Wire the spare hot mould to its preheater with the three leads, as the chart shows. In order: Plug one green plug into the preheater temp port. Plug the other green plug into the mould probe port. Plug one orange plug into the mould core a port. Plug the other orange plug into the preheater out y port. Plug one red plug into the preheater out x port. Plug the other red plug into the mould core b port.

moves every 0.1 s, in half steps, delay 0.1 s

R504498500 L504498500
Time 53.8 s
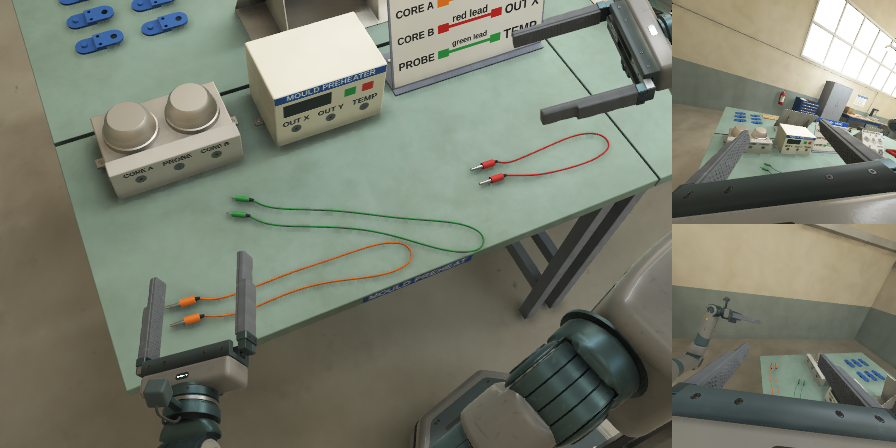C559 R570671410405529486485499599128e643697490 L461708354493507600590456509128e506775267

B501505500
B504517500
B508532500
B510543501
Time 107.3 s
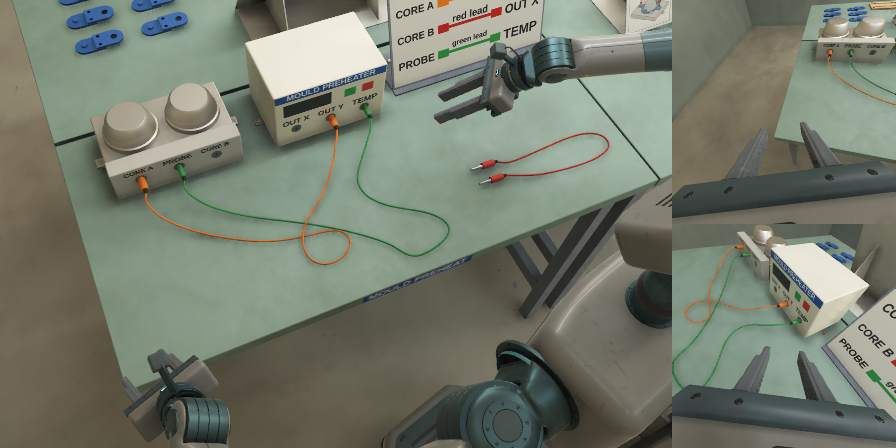C559 R566780488433573514518498598051e696721474 L429777341451570552573500569060e484722224

R634546451496454497500
R634550449496454497500
R631554448496454497500
R628558447498452496500
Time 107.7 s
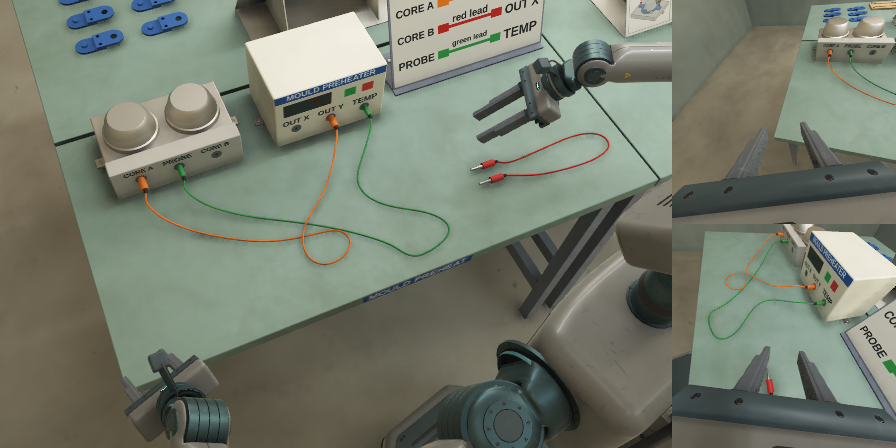C559 R588788481433574496492498600051e714720464 L429777341451570552573500569060e484722224

R607560450499454498500
R579562457499458498500
R547550469499470498500
R522534482499482498500
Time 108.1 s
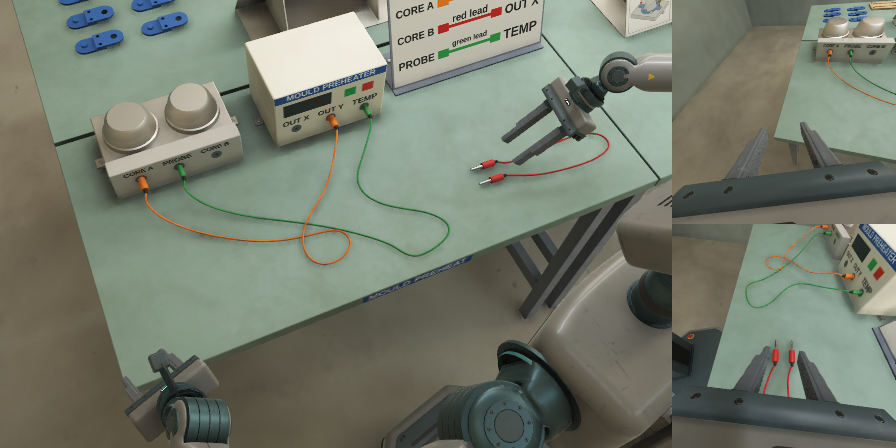C559 R605797473437575479468499595051e722720457 L429777341451570552573500569060e484722224

R509516491499490498500
R504506494
hold
hold
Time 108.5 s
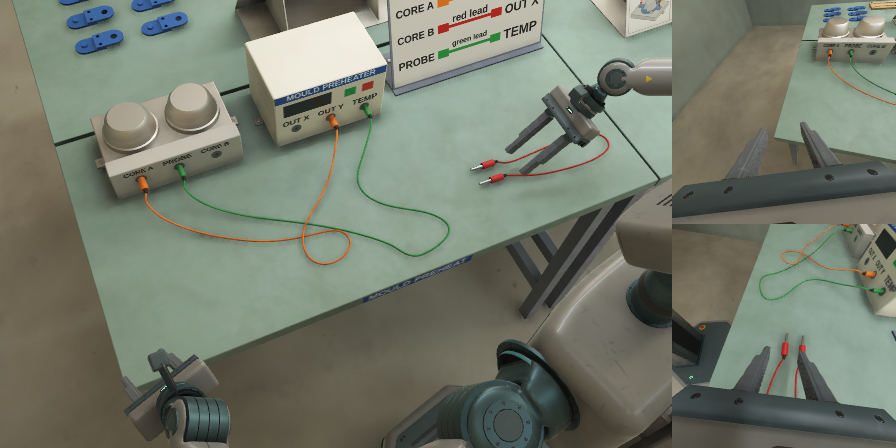C559 R608802470440575474460500592051e722721457 L429777341451570551573500569060e484722224

hold
hold
hold
R500498500
R499498498
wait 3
R483522493500502500479
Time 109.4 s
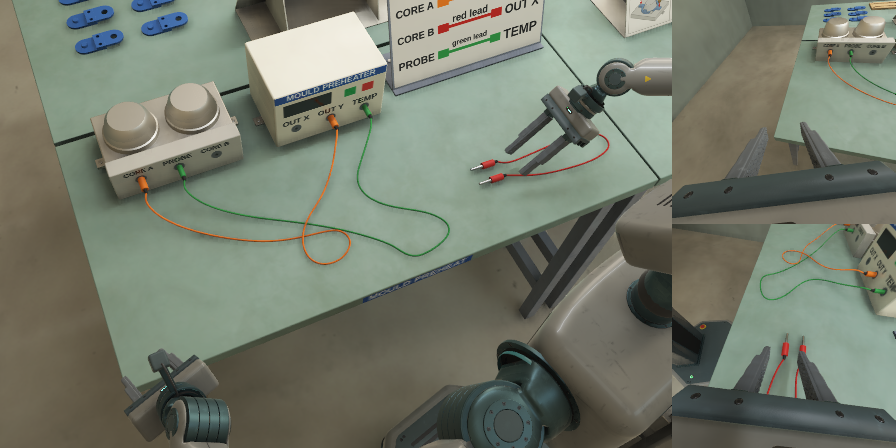C559 R608802470440575474460500592051e722721457 L429777341451570551573500569060e484722224

R467546488500504500500
R458564484
R460564484500504500500
R473548487
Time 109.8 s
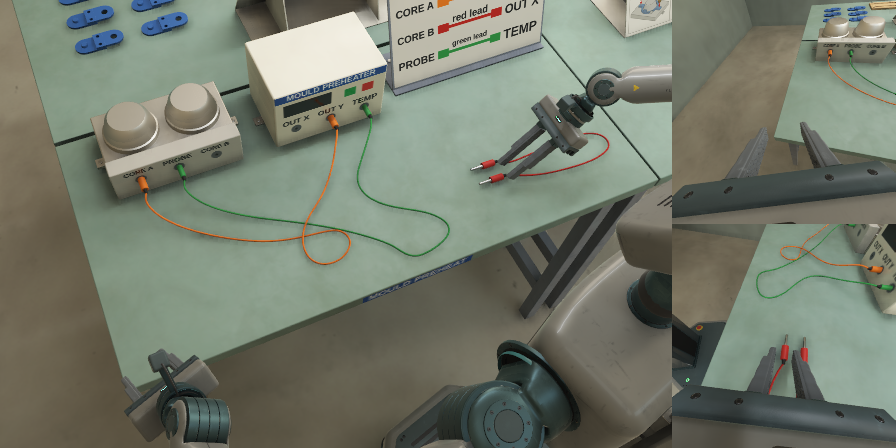C559 R603809469440575474461500592030e718723460 L429777341451570551573500569060e484722224

R486528491
hold
hold
hold
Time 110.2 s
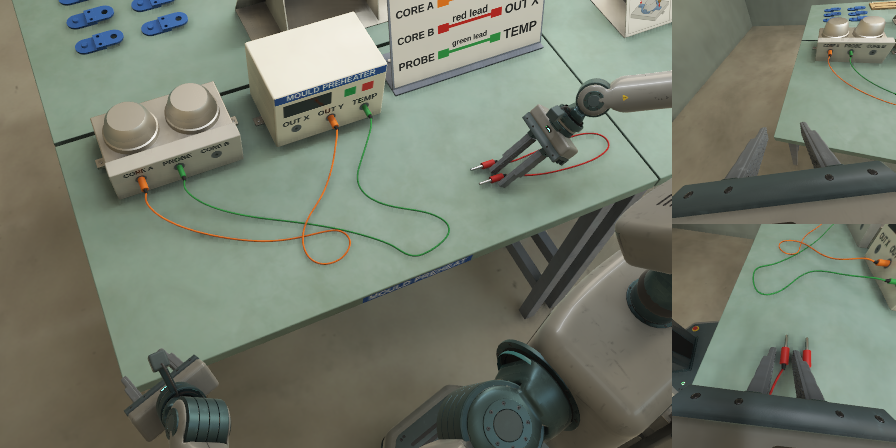C559 R600814468439575475462500593030e715726462 L429777341451570551573500569060e484722224

R500500500501500502491
hold
hold
R502498499500500500500
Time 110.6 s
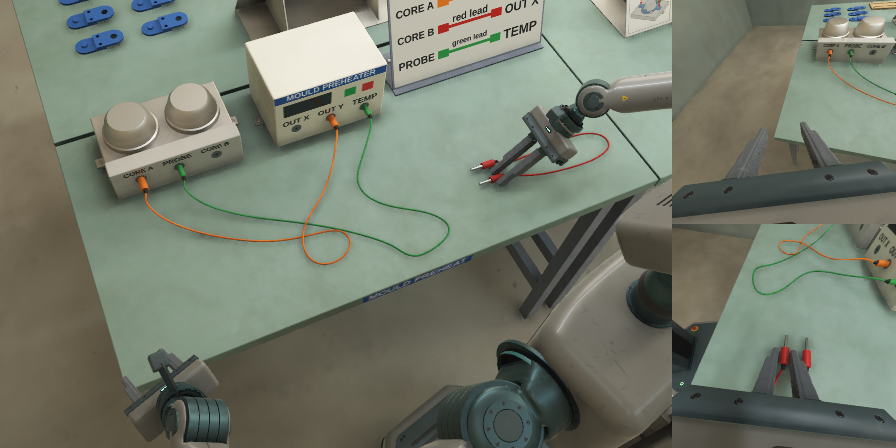C559 R600814468439575475462500593021e714727462 L429777341451570551573500569060e484722224

hold
R502498499500500500479
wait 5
R491468496500510500500
R478442493500522500500
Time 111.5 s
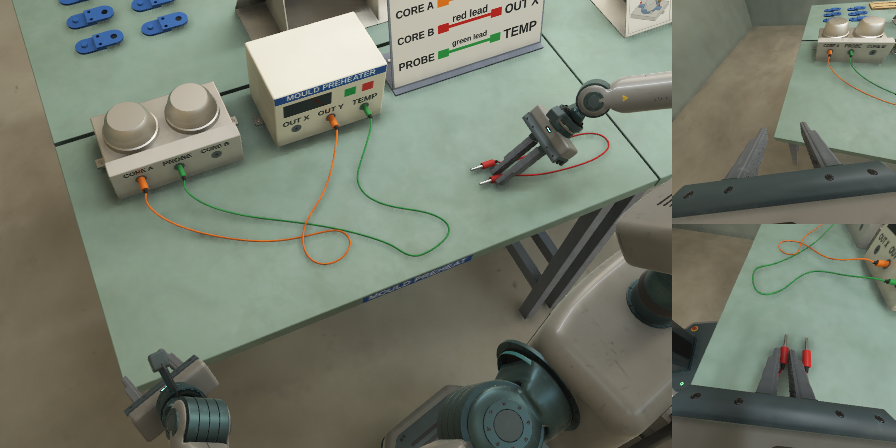C559 R600814468439575475462500593015e715727462 L429777341451570551573500569060e484722224

R459428485500532500500e501474502
R440434479500536500500e484484513
R424446474500538500500e467500524
R412464469500538500500e449524533
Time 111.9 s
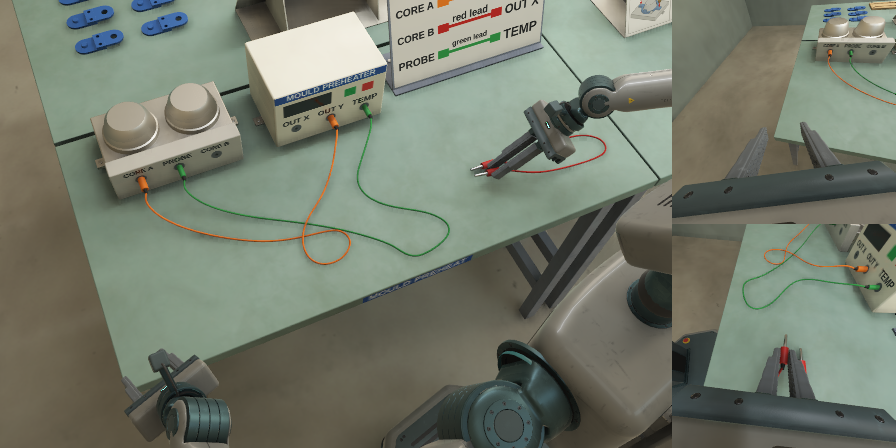C559 R595805466437576484476500597015e715723462 L429777341451570551573500569060e484722224

R404476466499538503500e433546537
R391482468499538503500e409568542
R377484476500542504500e381576548
R366486479502546504500
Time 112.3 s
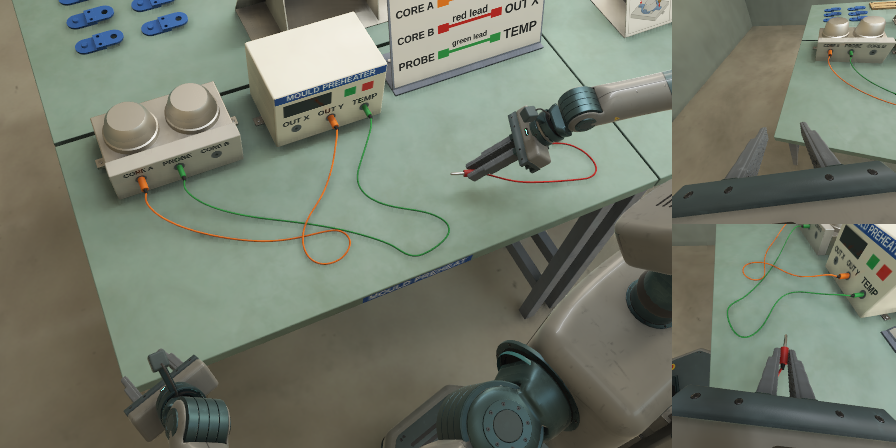C559 R580801461435576497496500600015e706729468 L429777341451570551573500569060e484722224

R358486478502548504500
R360486469501548502500
R365484457501550502500e297586526
R374486452501552502500e286580509
